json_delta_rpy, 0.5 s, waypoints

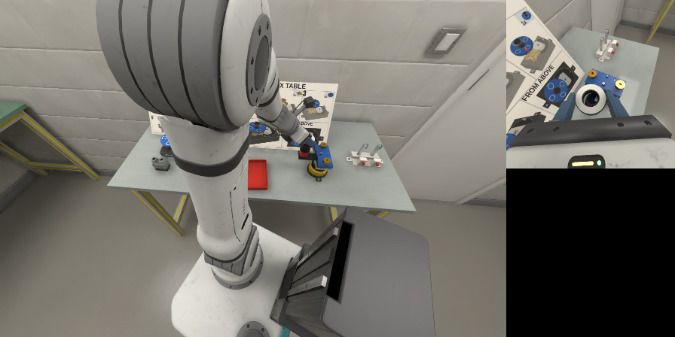R 13 -444 187, -43 -58 -69, -80 60 0, 56. Base. Head -62 52. Camera -41 84 632, 29 -55 -79, -88 -47 0

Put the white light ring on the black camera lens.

{"arm": {"position": {"x": -4.0, "y": -2.2, "z": -6.1}, "rotation": {"roll": 0.1, "pitch": -0.1, "yaw": 0.0}, "grip": 0.42}, "base": {"forward": 0.1, "left": 0.0, "turn_left": 0.0}}
